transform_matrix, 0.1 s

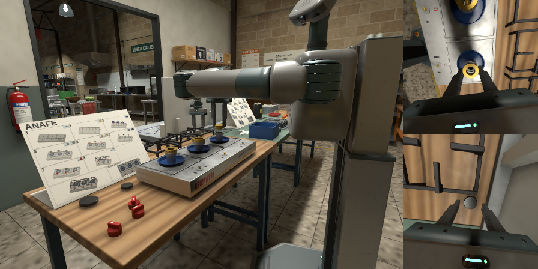R 728 -540 39, 0 0 -100, 96 -27 0, 67. L 470 -177 159, 0 0 -100, 99 -16 0, 46. Base. Camera 166 920 375, 34 -91 -23, -94 -34 -3
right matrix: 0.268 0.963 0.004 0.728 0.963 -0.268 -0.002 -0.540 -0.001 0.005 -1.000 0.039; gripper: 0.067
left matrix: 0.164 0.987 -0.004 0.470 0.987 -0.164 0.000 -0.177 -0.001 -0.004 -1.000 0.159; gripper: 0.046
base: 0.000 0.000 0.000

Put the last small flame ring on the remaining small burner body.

right matrix: 0.269 0.963 0.005 0.728 0.963 -0.269 -0.002 -0.540 -0.001 0.005 -1.000 0.039
left matrix: 0.163 0.987 -0.004 0.470 0.987 -0.163 -0.001 -0.177 -0.002 -0.003 -1.000 0.152; gripper: 0.036
